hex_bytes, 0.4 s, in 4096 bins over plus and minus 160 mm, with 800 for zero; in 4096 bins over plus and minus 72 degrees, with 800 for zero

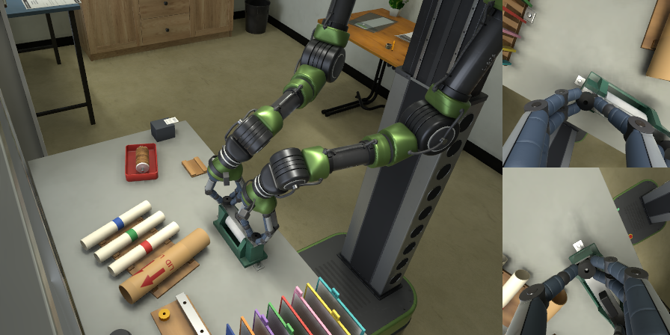R -14 823 868, 6 99 11, 99 -8 12, 17, tips 0 -19 145, 12 15 146, -12 16 146. L 66 823 739, 1 99 -13, -83 8 55, 16, tips 0 18 145, 12 -15 146, -12 -14 146. Base. Camera 921, 4 63 77, 100 -7 0

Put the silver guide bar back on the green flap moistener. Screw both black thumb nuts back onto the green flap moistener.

80C80180476A79ADA0FF980087C7B680079F7D78007977D17FB7F37FE76A86EDA3FEE8007C47E580082D7ED8008447EE800800800
